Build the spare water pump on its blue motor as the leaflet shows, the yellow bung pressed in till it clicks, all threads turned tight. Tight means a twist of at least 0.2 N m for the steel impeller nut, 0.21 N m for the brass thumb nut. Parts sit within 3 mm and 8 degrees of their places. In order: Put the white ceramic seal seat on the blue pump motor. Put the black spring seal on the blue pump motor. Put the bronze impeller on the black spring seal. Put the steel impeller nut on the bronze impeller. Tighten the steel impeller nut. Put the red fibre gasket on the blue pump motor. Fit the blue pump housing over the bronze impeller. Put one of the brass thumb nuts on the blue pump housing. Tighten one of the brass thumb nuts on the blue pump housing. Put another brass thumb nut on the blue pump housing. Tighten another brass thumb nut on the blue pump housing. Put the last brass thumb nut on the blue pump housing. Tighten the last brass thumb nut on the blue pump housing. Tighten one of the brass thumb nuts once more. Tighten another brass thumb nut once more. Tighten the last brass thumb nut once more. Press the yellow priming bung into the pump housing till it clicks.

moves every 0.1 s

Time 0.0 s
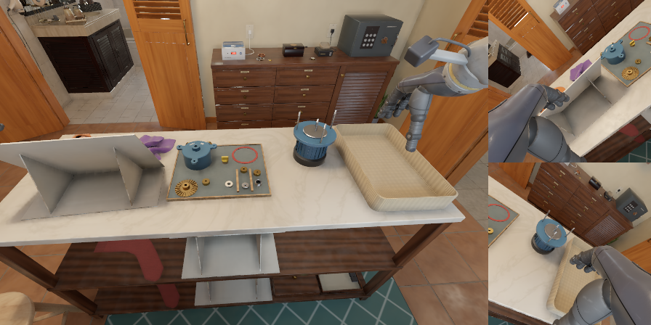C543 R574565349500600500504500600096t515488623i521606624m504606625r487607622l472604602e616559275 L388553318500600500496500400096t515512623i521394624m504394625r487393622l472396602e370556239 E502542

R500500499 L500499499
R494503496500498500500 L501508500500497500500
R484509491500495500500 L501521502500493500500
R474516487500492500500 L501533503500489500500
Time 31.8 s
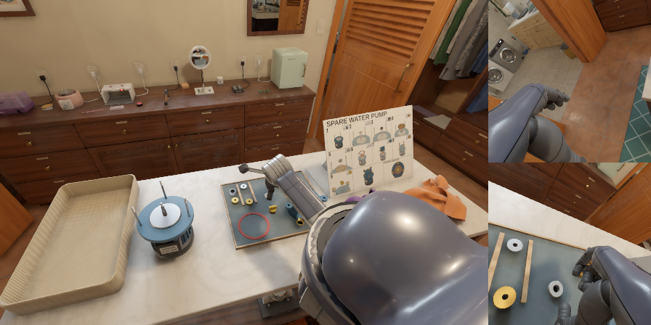C539 R520654397499600500520500598027t517518607i516576607m506544574r490540566l478539560e561624313 L356587225499600500589501455096t515512623i521394624m504394625r487393622l472396602e403573151 E457540

hold
R500503502499500500500
hold
R500508505t500503500i500498500
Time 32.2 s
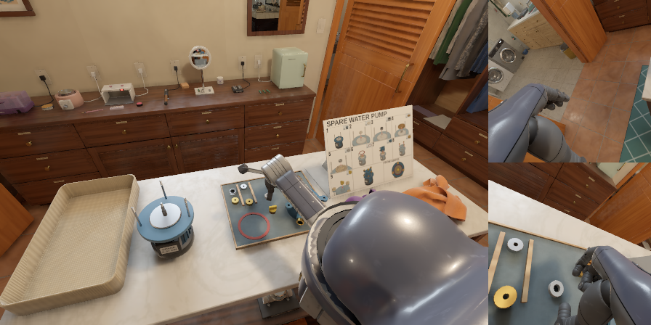C539 R520654397500600500520500598027t517518607i516576607m506544574r490540566l478539560e561624313 L356587225499600500589501455096t515512623i521394624m504394625r487393622l472396602e403573151 E457540

R499518509t500509498i501492498m500500498r500500498l501500498
R498523509t500504499i500497499m500499500r500500499l500500499
R499522506t500509498i501492498m500500498r500500498l500500498 L500501503
R500518504t500497501i500503502m500500501r500500501l500500501
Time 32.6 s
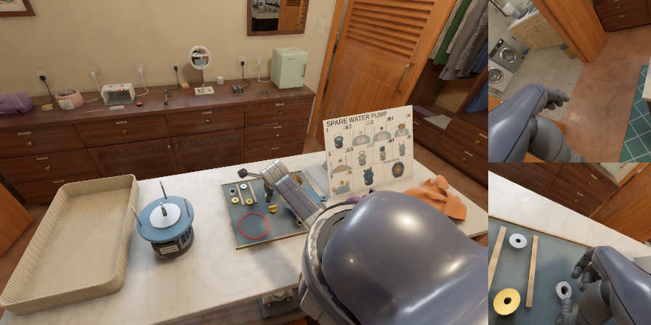C539 R520662399500600500520501598017t517525605i517570606m506543573r490540565l478539558e559625312 L356587225499600500589501455096t515512623i521394624m504394625r487393622l472396602e403573151 E457540

R500514503i499504502
R499509502
R500505502
Rt500499500
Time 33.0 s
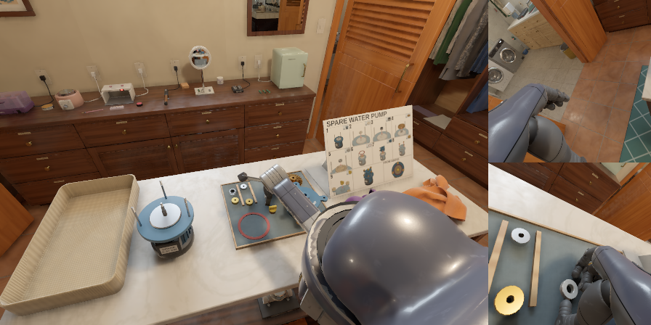C539 R520665399500600500520500598023t517521606i516573608m506544574r490540566l478539560e558626312 L356587225499600500589501455096t515512623i521394624m504394625r487393622l472396602e403573152 E457540

R500503503
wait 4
Ri500501500
Rt500505500i500495500
hold
Ri501495500
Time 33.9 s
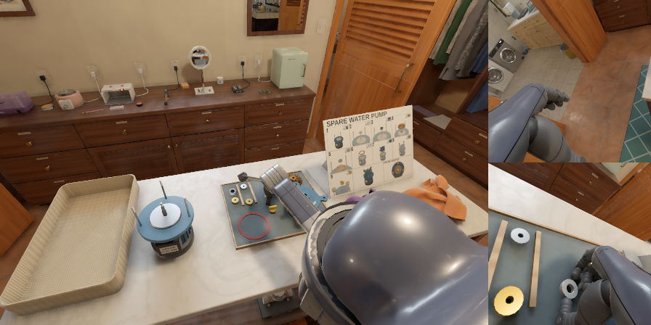C539 R520665399500600500520500598017t517525606i517569608m506544574r490540566l478539560e558626312 L356587225499600500589501455096t515512623i521394624m504394625r487393622l472396602e403572152 E457540

Ri501495500
Rt501501500i501495500
Rt501502500i500498500
Rt500500499i500499499
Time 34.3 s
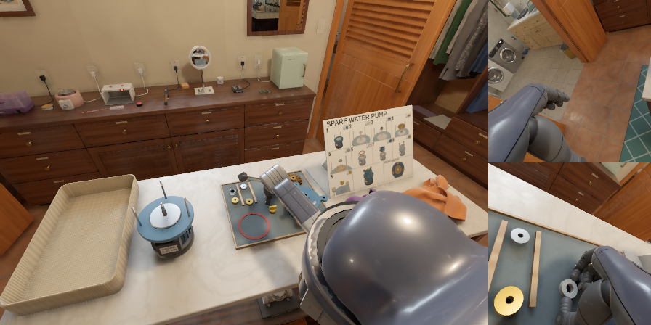C539 R520665399500600500520500598014t517526607i518566608m506544574r490540566l478539560e558626312 L356587225499600500589501455096t515512623i521394624m504394625r487393622l472396602e403573152 E457540

Rt499502498i500497498m500500497r500500497l501500498
Rt500503498
Rt500504499i500495499m500500497r500500497l501500497
Ri501495499m500500497r500500497
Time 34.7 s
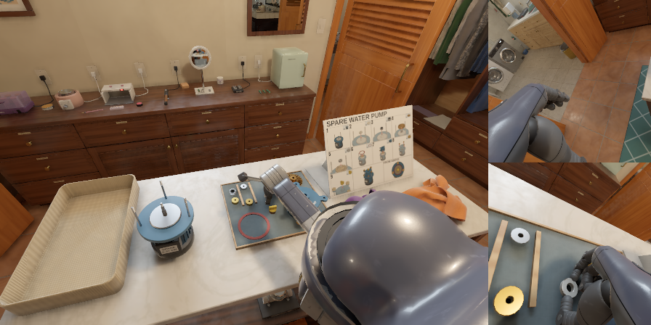C539 R520665399500600500520500598013t517527606i517565607m506544571r490540563l479539557e558626312 L356587225499600500589501455096t515512623i521394624m504394625r487393622l472396602e403573151 E457540

Rm500500497r500500497l501500497
Rt500503499m500500497r500500497
R500500503m500500497r500500497l500500498
R500496503m500500497r500501497l500500498
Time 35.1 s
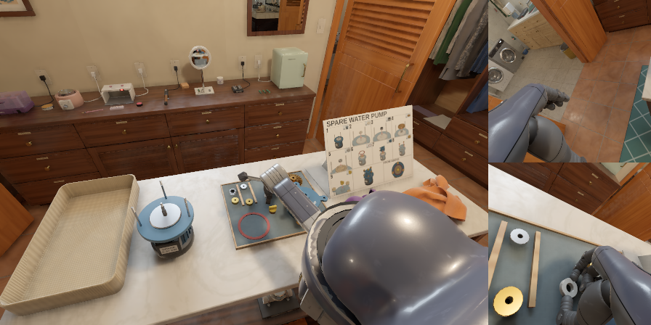C539 R520664399500600500520500598012t517527606i518565608m506544567r490540559l479539554e558626312 L356587225499600500589501455096t515512623i521394624m504394625r487393622l472396602e403573151 E457540

R500490502
R500483502m500500497l500501498
R500479502m500501498r499501499
R499480503
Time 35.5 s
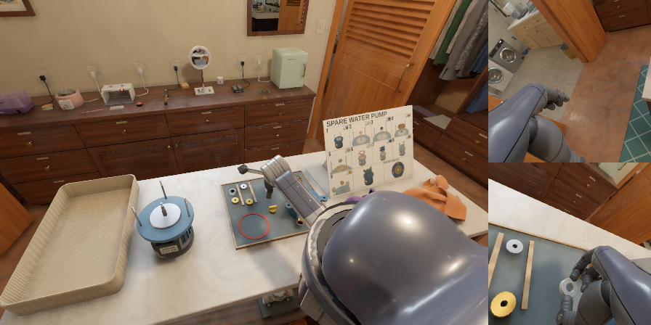C539 R520655399500600500520500598013t517528606i518565608m506544564r490541557l479540552e559624314 L356587225499600500589501455096t515512623i521394624m504394625r487393622l472396602e403573152 E457540

R499486503
Ri501494498m500501499r500501499l500501499
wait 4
R500502502
hold
hold
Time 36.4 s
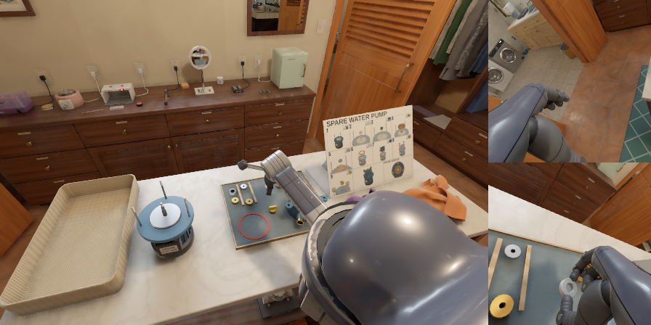C539 R520653399500600500520500598013t517527606i518565608m506546563r490542556l478541551e560623315 L356587225499600500589501455096t515512623i521394624m504394625r487393622l472396602e403573151 E457540

R488496496499495500500e504500497
R475488489499490500500e503499500
R463480482500486500500e500498503
R454475477500483500500e497496508
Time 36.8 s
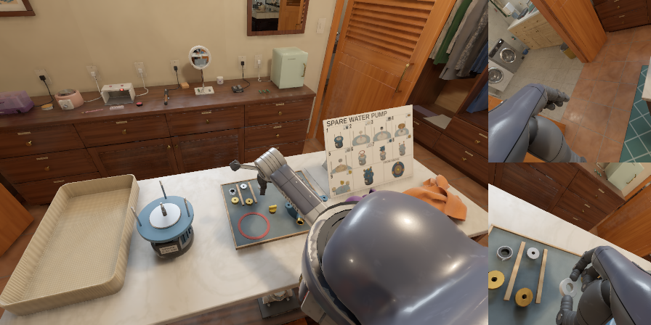C539 R510647394500600500507500600013t517527606i518565608m506546563r490542556l478541551e560622317 L356587225499600500589501455096t515512623i521394624m504394625r487393622l472396602e402572151 E457540

R450473475500482500500e494493514
R450473475499482500500e491490520
R450472476499482500500e488488525
R450472476499481500500e484485528
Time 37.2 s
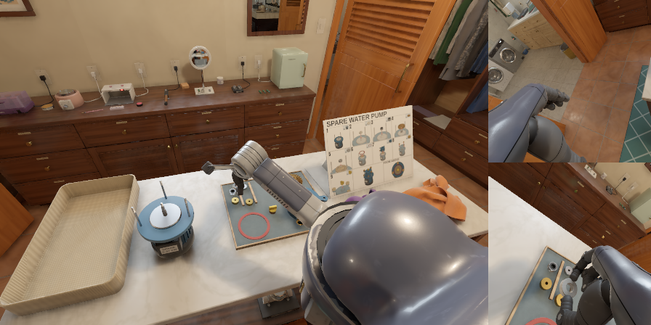C539 R488634382500600500479500598013t517527606i518565608m506546563r490542556l478541551e556618325 L356587225499600500589501455096t515512623i521394624m504394625r487393622l472396602e403573152 E457540

R449472475499481500500e479482531
R449472475500481500500e474480531
R449472475500481501500e469478531
R450472475499482501500e464476530
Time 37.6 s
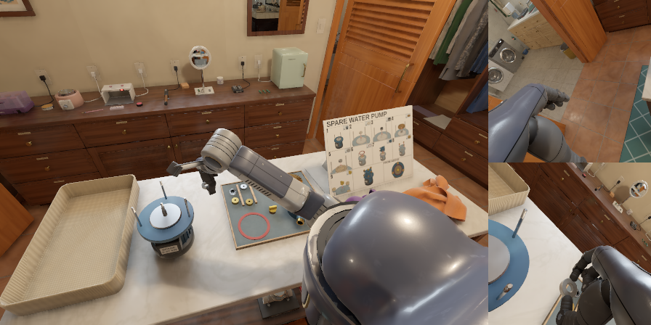C539 R466620370501600500452500588013t517527606i518565608m506546563r490542556l478541551e546610338 L356587225499600500589501455096t515512623i521394624m504394625r487393622l472396602e403573151 E457540

R451473475499482500500e460474528
R452475476500482500500e457474523
R458484480500483501500e464479516
R466495484499484501500
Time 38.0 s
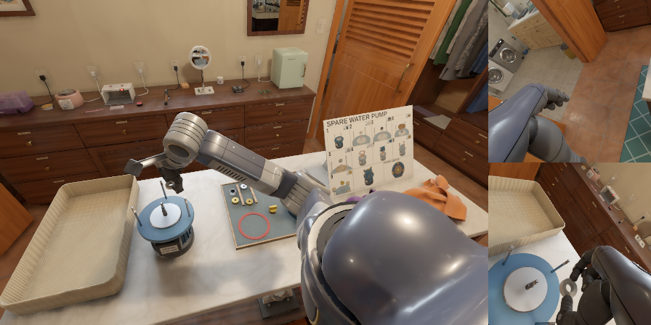C539 R445609358501600500430500572013t517527606i518565608m506546563r490542556l478541551e531601347 L357587225499600500589501455096t515512623i521394624m504394625r487393622l472396602e403572151 E457540

R477509489499490501500
R486520494
R493524498
R497522501
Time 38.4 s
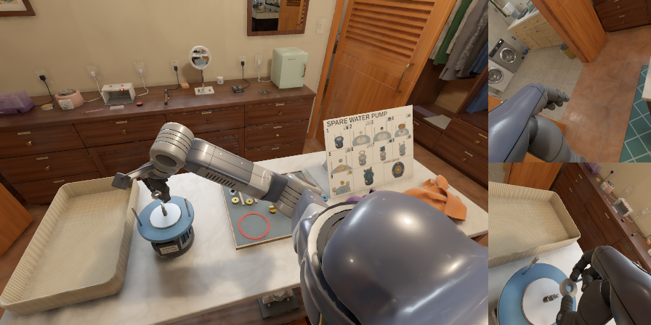C539 R438615354500600499424501565013t517527606i518565608m506546563r490542556l478541551e528604345 L357587225499600500589501455096t515512623i521394624m504394625r487393622l472396602e403572151 E457540

R499514502500500500500
R500506502
hold
hold
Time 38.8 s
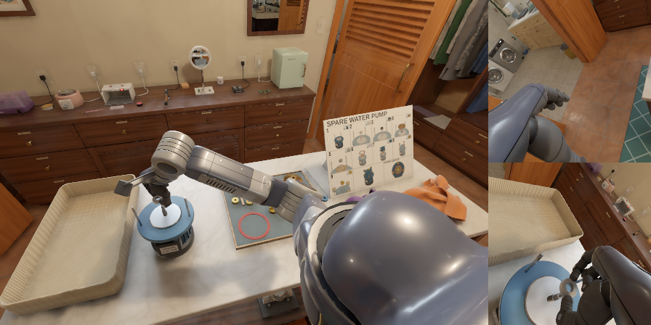C539 R438619354500600500424500565013t517527606i518565608m506546563r490542556l478541551e528606344 L357587225499600500589501455096t515512623i521394624m504394625r487393622l472396602e403572151 E457540

R503506503
R505511503500501500500
R504513503
R502515502
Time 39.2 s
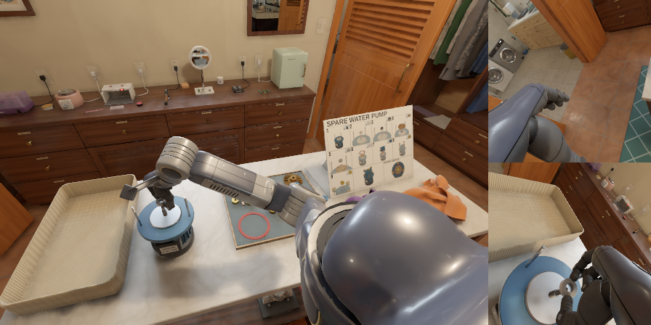C539 R440622355500600500425500566013t517527606i518565608m506546563r490542556l478541551e530608343 L357587225499600500589501455096t515512623i521394624m504394625r487393622l472396602e403572151 E457540

R500517502500500500500e500502498
R499519502e500503498
R500518502
R500516502
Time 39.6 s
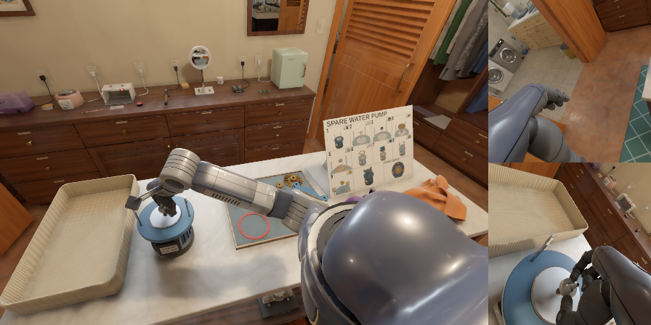C539 R440629355500600500425500566013t517527606i518565608m506546563r490542556l478541551e532611340 L357587225499600500589501455096t515512623i521394624m504394625r487393622l472396602e403572152 E457540

R500514502
R500515502
R499513503t500501500i500495498r500501500
R499509503t500499500i500497498m500499502r500500501l500500501
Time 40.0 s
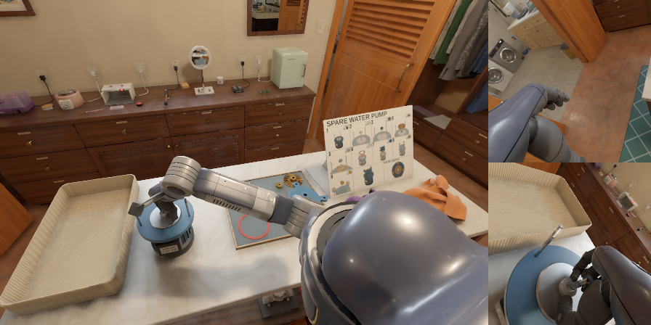C539 R439634355500600500425500566013t517527607i518564608m506545563r490543556l478541551e533614338 L357587225499600500589501455096t515512623i521394624m504394625r487393622l472396602e403572152 E457540

R500505502m500499503r500500502l501500502
Rt500501499m500499504r500499503l501499503
hold
hold
Rt500501500i500499500
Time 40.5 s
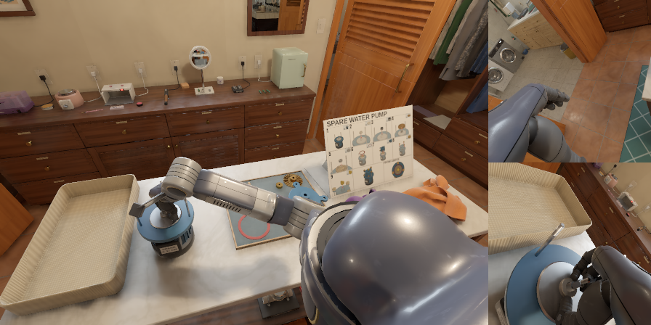C539 R440634355500600500425500566013t517527607i518565607m506544567r490542559l479540554e533614338 L357587225499600500589501455096t515512623i521394624m504394625r487393622l472396602e403572152 E457540

Rt500499500i500499500m500500499r500500499l500501499
Rt500498500i500501500
Rt500496500i500503499l500500499
Rt499496500i499504500
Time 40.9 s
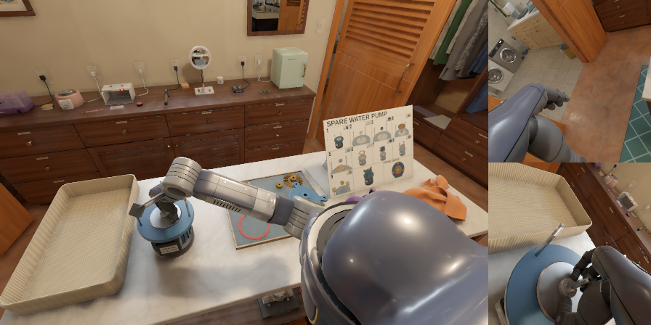C539 R440634355500600500425500566016t517524607i518566607m506544566r490542559l478541553e533614338 L357587225499600500589501455096t515512623i521394624m504394625r487393622l472396602e403572152 E457540

Rt499493500i499507500m500500502r500500502l500500501
Rt499494500m500499505l500500502
Ri499505501m500500506l501498503
Rt500499500m500500505r500500502l501498503
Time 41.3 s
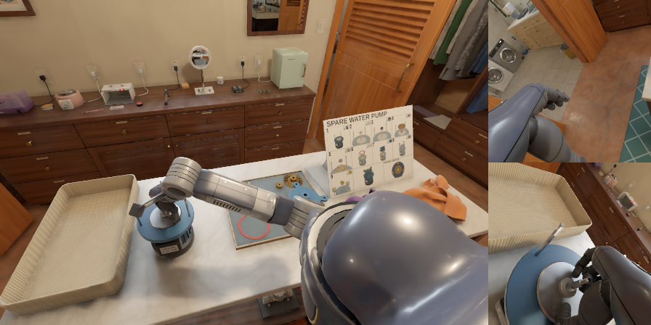C539 R440634355500600500425500566026t516517607i517573607m506543571r490542560l478540555e533614338 L357587225499600500589501455096t515512623i521394624m504394625r487393622l472396602e403572151 E457540

Rt501502500m500500503l501499503
R500498502t500501500i500501500m500500502r500499505l500500504
R499490502t500502500r500498503
R499478502r500499503
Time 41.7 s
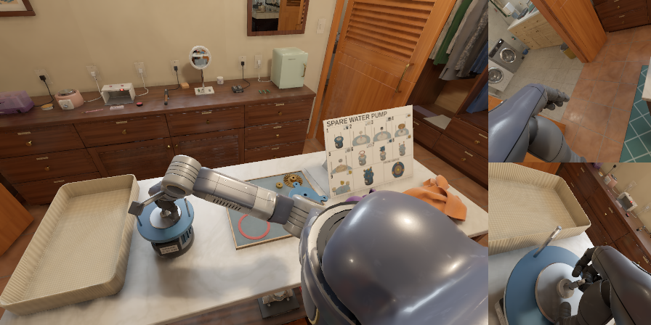C539 R440632355500600500425500566026t516519607i516574608m506544574r490540565l479539559e533613339 L357587225499600500589501455096t515512623i521394624m504394625r487393622l472396602e403572151 E457540

R500467502e487478518
R500460502e484472520
R500458502e482471519
R499463501
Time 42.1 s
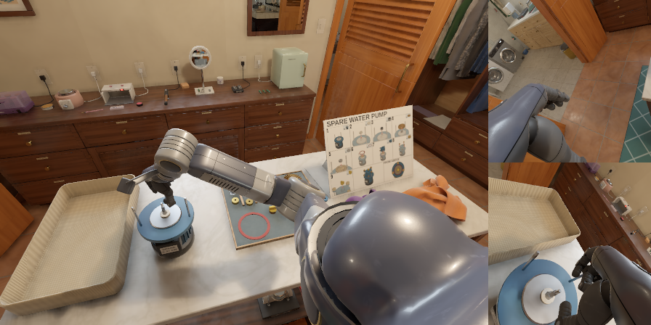C539 R440615355500600500425500566025t516520607i516574607m506544574r490540566l479539560e529604345 L357587225499600500589501455096t515512623i521394624m504394625r487393622l472396602e403572151 E457540

R499472502
R500483502
R500494502
hold
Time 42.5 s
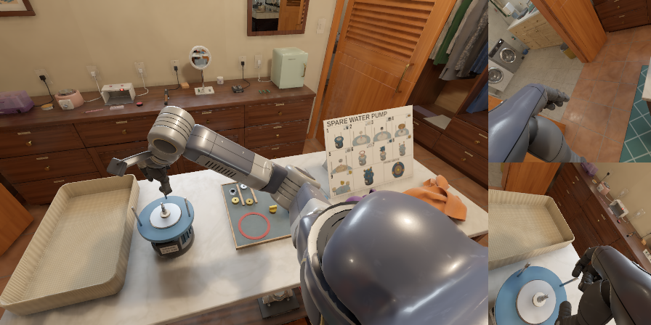C539 R440606355500600500425500566025t516520607i516574607m506544574r490540566l479539560e526599348 L357587225499600500589501455096t515512623i521394624m504394625r487393622l472396602e403572151 E457540

hold
R508510511500501500500
R518518521500502500500
R528525530500503500500e525511492
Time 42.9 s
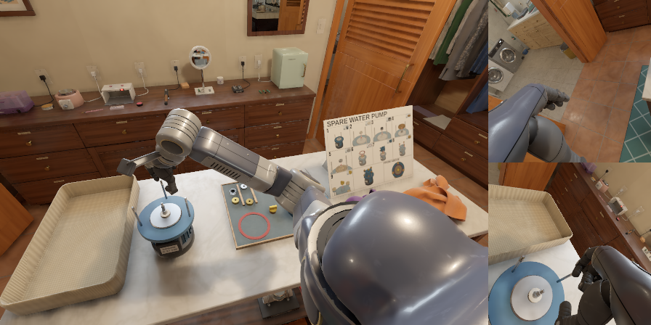C539 R444609359500600500426500567025t516520607i516574607m506544574r490540566l479539560e531602347 L357587225500600500589500455096t515512623i521394624m504394625r487393622l472396602e403572152 E457540

R533530535500503500500e530513489
R536533538500503500500e529515485
R536533539500504500500e527515483
R536532539500504500500
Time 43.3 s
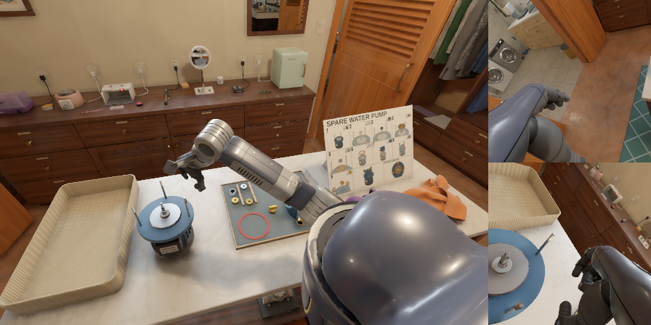C539 R459622374500600500430500571025t516520607i516574607m506544574r490540566l479539560e544609339 L357587225499600500589501455096t515512623i521394624m504394625r487393622l472396602e403572151 E457540

R536532538500504500500
R536533538500504500500
R536533539500503500500e517507485
R535533538500503500500e515505488
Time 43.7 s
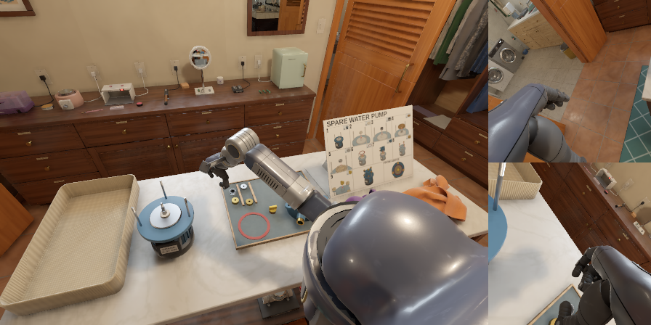C539 R475636390500600500434500575025t516520607i516574607m506544574r490540566l479539560e552614332 L356587225499600500589501455096t515512623i521394624m504394625r487393622l472396602e403573151 E457540

R532533534500503500500e511506489
R525532527500503500500e507507489
R517529520500502500500
R510525512
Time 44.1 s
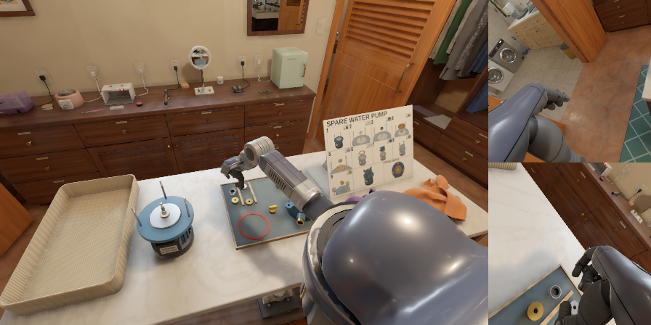C539 R486649402500600499437500577025t516520607i516574607m506544574r490540566l479539560e554616329 L356587225499600500589501455096t515512623i521394624m504394625r487393622l472396602e403573151 E457540

R505521507
R501513504
R500506503
hold
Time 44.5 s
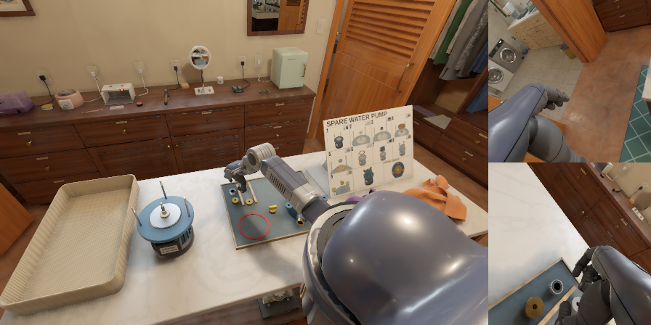C539 R487654403500600500437500578025t516520607i516574607m506544574r490540566l479539560e553617328 L356587225499600500589501455096t515512623i521394624m504394625r487393622l472396602e403573151 E457540

hold
R495512504500501500500t500502500i500498500
R491521506r500500499l500500499
R492523506500500499500r499500500l501500500
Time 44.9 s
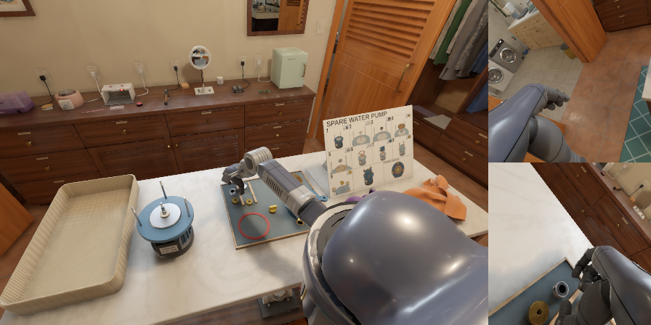C539 R485659404500600500438500578022t516521607i517572607m506544574r490540566l479539559e552618328 L356587225499600500589501455096t515512623i521394624m504394625r487393622l472396602e403573151 E457540

R496520505i500498500r499500500
R499516503t500499500i500500501r500500501
R500512502t501500500i500500501
R500507502t500501500i500501500
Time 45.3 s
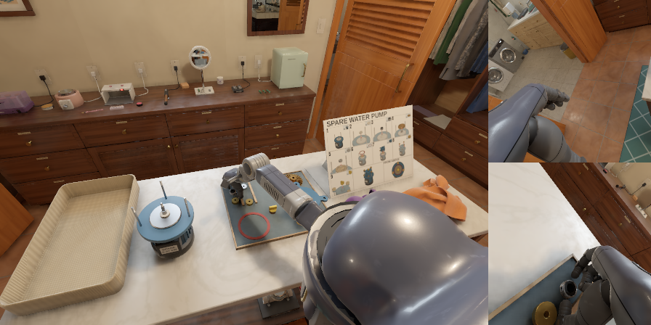C539 R485664404501600500438500578022t517521607i517572608m506544574r490540566l479539560e550620327 L356587225499600500589501455096t515512623i521394624m504394625r487393622l472396602e403572151 E457540

Rt500501500
Rt500504500i500495500
Rt501505500i501495500
Ri501495500
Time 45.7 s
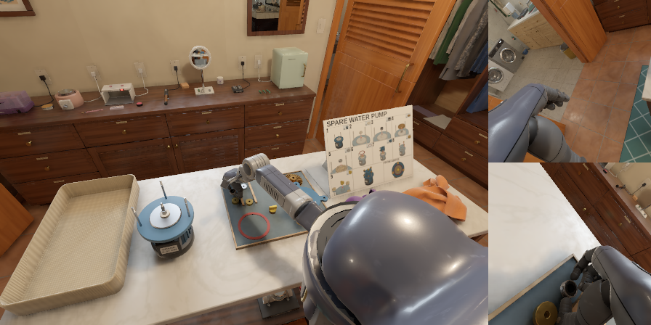C539 R485664404501600500438500578016t517525607i517568608m506544574r490540566l479539560e550620327 L356587225499600500589501455096t515512623i521394624m504394625r487393622l472396602e403573151 E457540

Rt500503500i501495500
Ri500495500
R500504503t500502500i500495500
Rt500503500i500495500
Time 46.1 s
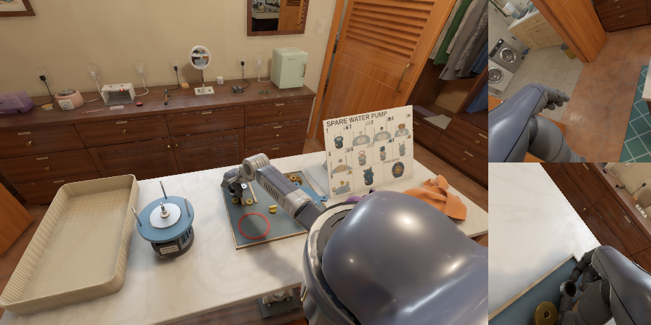C539 R485664404501600500438500578012t517527607i518563608m506544574r490540566l479539560e550620327 L356587225499600500589501455096t515512623i521394624m504394625r487393622l472396602e403573151 E457540

Rt500500499i500498499r500500499
Rt500503498i501497498m500500498r500500498l500500498
Rt500505497i501495496m500500497r500500497l500500497
R500502503i501495497m500500497r500500497
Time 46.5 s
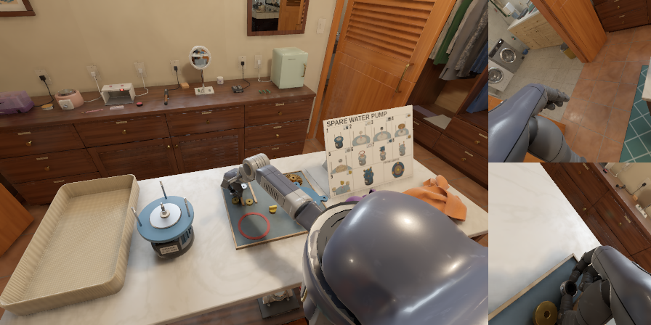C539 R485664404501600500438500578010t517529606i518563607m506544572r490540564l479539558e550620327 L356587225499600500589501455096t515512623i521394624m504394625r487393622l472396602e403572151 E457540

R499498503t500506498i501493497m500500497r500500497l501500497
R499493503m500500497r500500497e508499497
R500486502t500503498i501494498m500500497r500500497l501501498e509497499
R500480502t500501499i501496499m500500497r500500497l500501498e509496500
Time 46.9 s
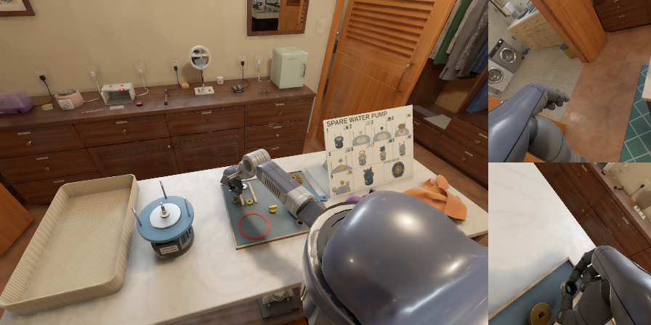C539 R485659404501600500438500578010t517529607i518563608m506544568r490540560l479540555e551618328 L356587225499600500589501455096t515512623i521394624m504394625r487393622l472396602e403572151 E457540

R500479502i501495499m500500497r500501498
R500482503l500501499
R500490503m500501500r499502500
hold
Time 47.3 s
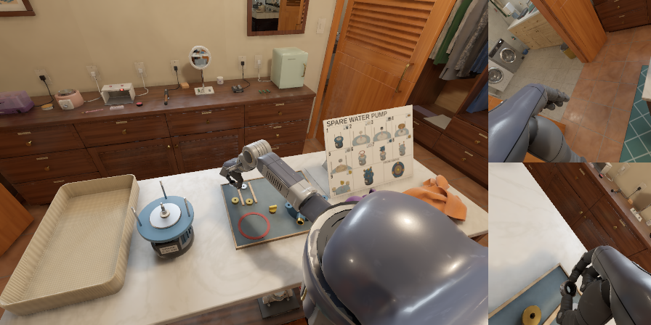C539 R485652404501600500438500578010t517529607i518563609m506544566r490541559l479541553e552616330 L356587225499600500589501455096t515512623i521394624m504394625r487393622l472396602e403572151 E457540

hold
R492495495500499500500
R483485485500498500500
R475477476500497500500
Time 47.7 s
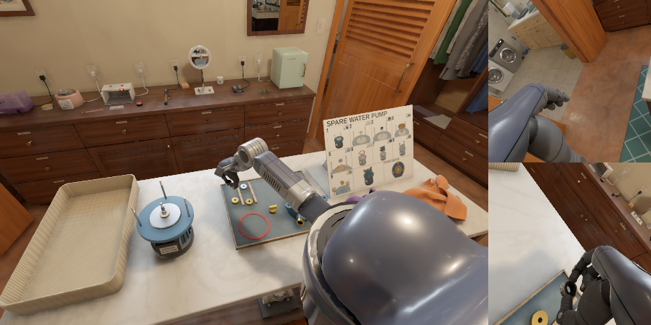C539 R480647399501600501436500577011t517529607i518563609m506545566r490542559l479541553e552616330 L356587225499600500589501455096t515512623i521394624m504394625r487393622l472396602e403572151 E457540

R470471471499497500500m500499500e498496504
R468468468499496500500t500503498i500495497e496493509
R468468467499496500500i501494497m500500499r500501499l500500499e492491512
R467468467499496500500t500504498m500501498r500501498e487489516
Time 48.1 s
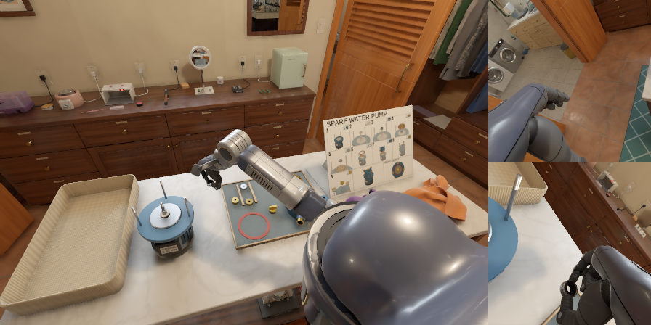C539 R466632384500600501432500573010t517529607i518563608m507544566r490542559l478541553e549614334 L356587225499600500589501455096t515512623i521394624m504394625r487393622l472396602e403573151 E457540

R467466468499496500500i501493497m500501497r500501498l500501498e482485519
R467467467499496501500t500505497i501492496r500501498e478483521
R467467467499497501500e474480522
R468468468499497500500
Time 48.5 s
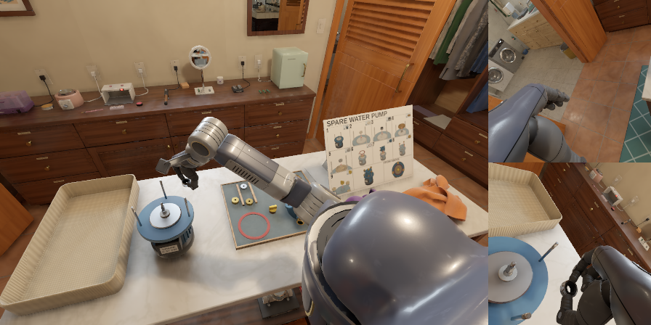C539 R452616368500600500428500570010t517529607i518563608m507545563r490543556l478542551e541607342 L356587225499600500589501455096t515512623i521394624m504394625r487393622l472396602e403572151 E457540

R469471469500496500500r500500499
R472481473500496500500
R477493478499496500500t500503498i501494498
R484507485t500502498i501495498
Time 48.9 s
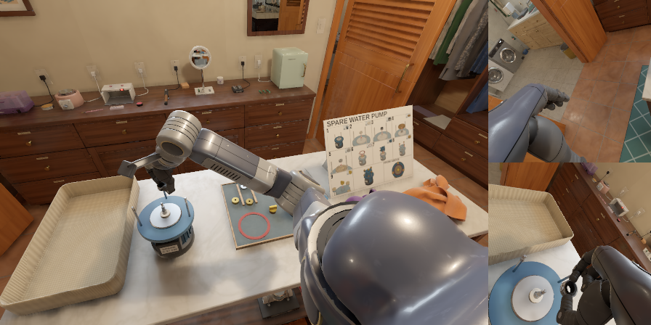C539 R441609356500600500425500566010t517529607i518563608m507545563r490543556l478542551e529602347 L357587225499600500589501455096t515512623i521394624m504394625r487393622l472396602e403572152 E457540

R491519492i501496498m500499501r500500501l501499501e491502499
R496523498t500501499m500499502r500499502l501499502
R498520501m500499503r500499502
R499513502r500499502
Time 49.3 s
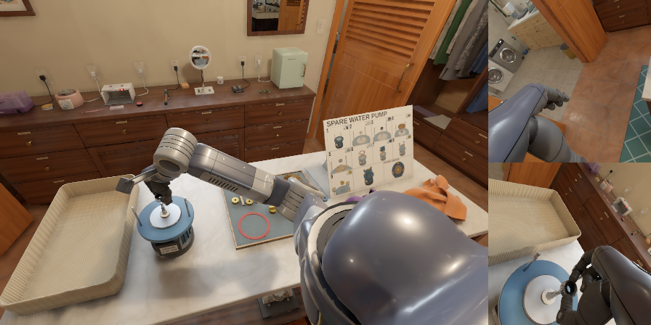C539 R439617354500600500425500566010t517529607i518563608m507544566r490542558l479541553e529605344 L357587225499600500589501455096t515512623i521394624m504394625r487393622l472396602e403572151 E457540

hold
hold
R500502502
R500503502
R500508501
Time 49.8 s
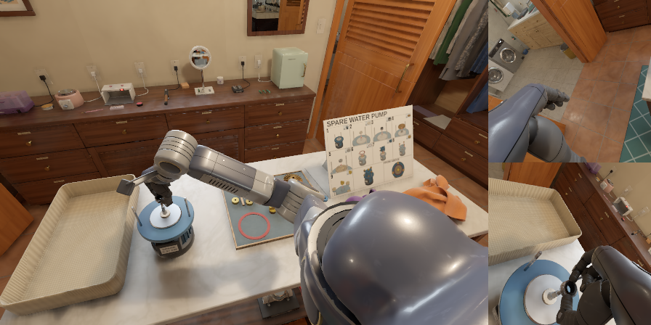C539 R439618354500600500425500566010t517529607i518563608m507544566r490542559l479541553e529606344 L357587225499600500589501455096t515512623i521394624m504394625r487393622l472396602e403572151 E457540

R500513501
R500515501
R500515502500500500500
R500517502
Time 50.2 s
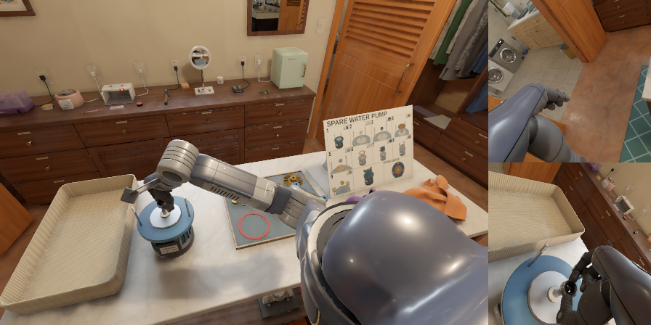C539 R439624354500600500425500566010t517529607i518563608m507544566r490542559l479541553e531609342 L357587225499600500589501455096t515512623i521394624m504394625r487393622l472396602e403572151 E457540

R500519502
R500518502e499502498
R500515502
R500511502
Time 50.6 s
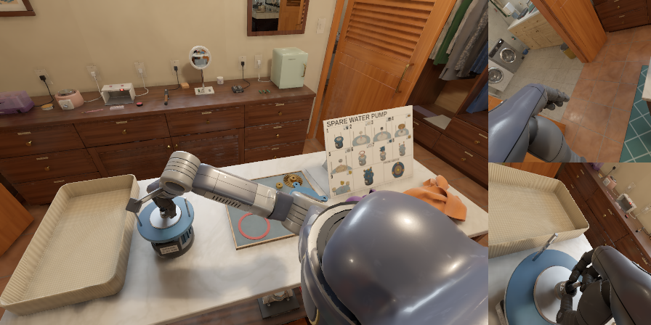C539 R439630354500600500425500566010t518529607i518563608m507544566r490542559l479541553e533612340 L357587225499600500589501455096t515512623i521394624m504394625r487393622l472396602e403572151 E457540

R500509502
R500506502
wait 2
Ri500498499
Rt500500501i500499500
Rt500498500i500501500
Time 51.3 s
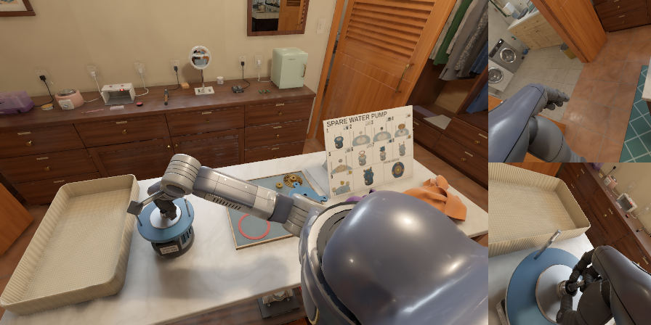C539 R439632354500600500425500566011t518529607i518564608m507544566r490542559l479541553e533613339 L357587225499600500589501455096t515512623i521394624m504394625r487393622l472396602e403572152 E457540

Rt500496501i500503500
Rt500495501i500504500
Rt499494500i499508500m500500502r500500502l500500502
Rt499496499m500500505r500499504l500500503
